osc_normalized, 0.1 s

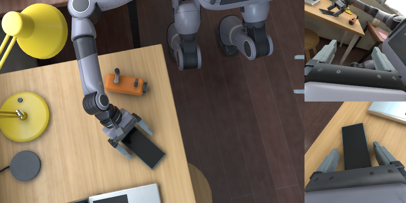R 530 -461 19, 60 46 -65, 60 -80 0, 92. L 428 69 119, -23 -96 -17, -94 18 28, 94. Camera 628 -432 1105, -20 4 -98, 19 98 0

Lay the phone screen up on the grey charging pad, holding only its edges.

[0.000, 0.000, 0.000, 0.000, 0.000, 0.000, -0.25, 0.000, 0.000, 0.000, 0.000, 0.000, 0.000, -1.00]
